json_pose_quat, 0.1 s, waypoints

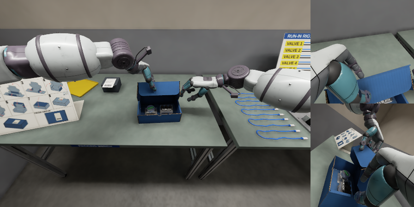R 700 -175 153, 11 45 -89, 22 86 47, 16, tips 21 33 153, 23 83 155, 9 55 93. L 732 8 209, -12 -47 -87, -99 -4 16, 22, tips 22 -26 153, 23 -83 154, 9 -55 84. Base. Camera 202 0 585, 72 0 -70, 0 -100 0
{"right": {"position": [0.700, -0.175, 0.153], "rotation": [0.028, 0.121, 0.963, 0.238], "gripper": 0.016, "thumb": [0.021, 0.033, 0.153], "index": [0.023, 0.083, 0.155], "middle": [0.009, 0.055, 0.093]}, "left": {"position": [0.732, 0.008, 0.209], "rotation": [0.221, 0.710, -0.658, 0.118], "gripper": 0.022, "thumb": [0.022, -0.026, 0.153], "index": [0.023, -0.083, 0.154], "middle": [0.009, -0.055, 0.084]}, "base": [0.000, 0.000, 0.000]}

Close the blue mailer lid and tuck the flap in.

{"right": {"position": [0.700, -0.175, 0.152], "rotation": [0.027, 0.121, 0.963, 0.238], "index": [0.022, 0.083, 0.155], "middle": [0.009, 0.055, 0.092]}, "left": {"position": [0.733, 0.008, 0.205], "rotation": [0.226, 0.709, -0.658, 0.114], "gripper": 0.008, "thumb": [0.021, -0.033, 0.152], "index": [0.023, -0.082, 0.154], "middle": [0.009, -0.055, 0.087]}, "base": [0.000, 0.000, 0.001]}
